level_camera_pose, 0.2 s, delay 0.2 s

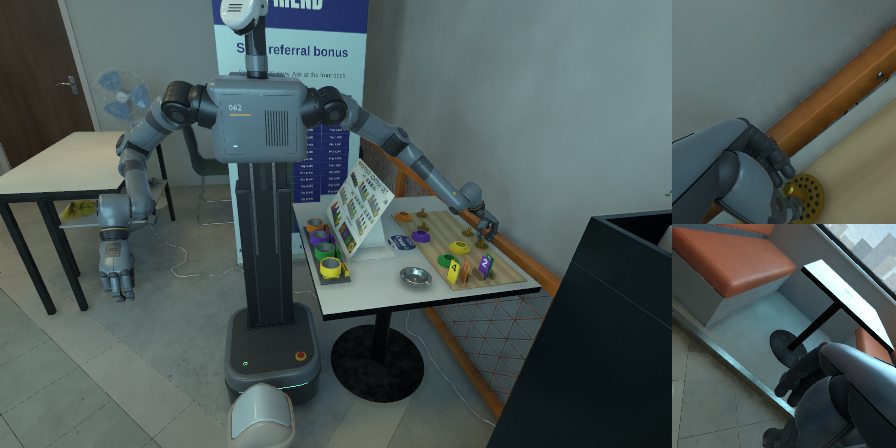R -524 614 715, -2 100 0, 30 1 -95, 34, tips 17 22 123, 26 72 125, 6 72 124, -13 40 67. L 639 684 1198, 0 100 0, -98 0 -21, 20, tips 17 -29 124, 25 -65 125, 6 -65 125, -13 -40 67. Base. Camera 1484, 2 48 88, 100 -5 0
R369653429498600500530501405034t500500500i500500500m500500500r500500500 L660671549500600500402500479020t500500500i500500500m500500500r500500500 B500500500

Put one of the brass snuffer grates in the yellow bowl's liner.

R369653429498600500530501404035 L660672550500600500402500479004t500494500i499510500m500508500
